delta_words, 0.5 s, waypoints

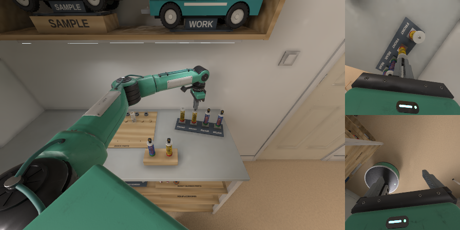R 550 513 6, 0 100 0, 86 0 -51, 110. L 140 491 632, 0 100 0, -21 0 98, 7. Base. Head 31 41. Camera 658, 0 66 75, 100 0 0

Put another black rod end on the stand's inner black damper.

R right 0 tipaway 0 L down 4 close 7 B500500500 E499500
